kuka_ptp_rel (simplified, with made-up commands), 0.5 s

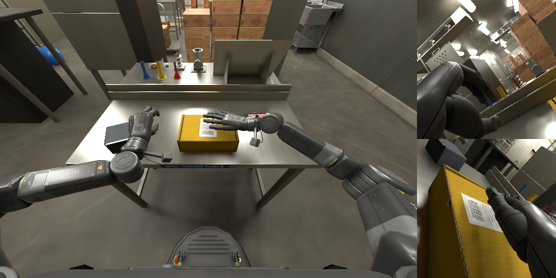R joints 56 42 -61 97 89 -36 -28, 523 -56 60, 20 38 -90, 41 80 43, 28, tips 55 104 74, 27 141 100, 4 153 102, -17 144 98, -39 122 85. L joints 59 61 -83 132 -32 -72 97, 503 206 159, 83 0 -56, -56 0 -83, 26, tips 15 -26 125, 23 -67 125, 6 -67 125, -10 -41 66, -21 -39 60. Torso joints 281. Base. Head 0 47. Camera 97 1 527, 64 0 -76, 0 -100 0

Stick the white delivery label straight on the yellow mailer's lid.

R: PTP_REL {A1 2.18, A2 15.81, A3 2.29, A4 11.89, A5 -9.66, A6 -7.29, A7 22.36}
R: GRIP(28.8)
R: SET_index({index_x -0.4, index_y 1.9, index_z -0.6})
L: PTP_REL {A1 0.08, A2 6.54, A3 3.12, A4 -6.37, A5 -1.63, A6 11.49, A7 6.98}
L: GRIP(26.7)
